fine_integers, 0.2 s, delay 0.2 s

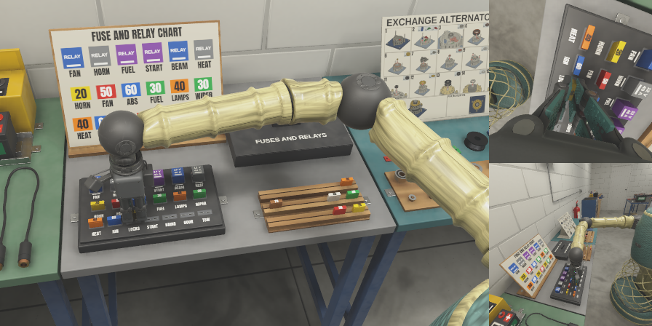R 780 177 867, 0 0 -100, 90 -44 0, 8. Base. Camera 109 450 1747, 53 -46 -71, -60 -79 6
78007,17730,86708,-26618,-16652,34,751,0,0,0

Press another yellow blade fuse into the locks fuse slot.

78025,17715,86087,-26623,-16659,21,0,6,0,3
